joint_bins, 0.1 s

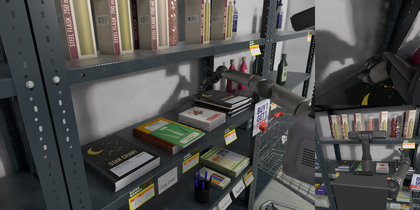R joints 103 34 80 27 93 47 -113, 751 -366 88, 55 42 -72, 55 -83 -7, 27, tips 13 20 105, 17 60 105, 4 60 106, -11 60 102. Torso joints 594. Base. Camera -48 776 459, 68 -65 -32, -70 -71 -5

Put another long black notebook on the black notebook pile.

133 140 123 151 120 128 142 86 128 128 128 128 128 128 128 128 128 128 128 128 128 128 128 128
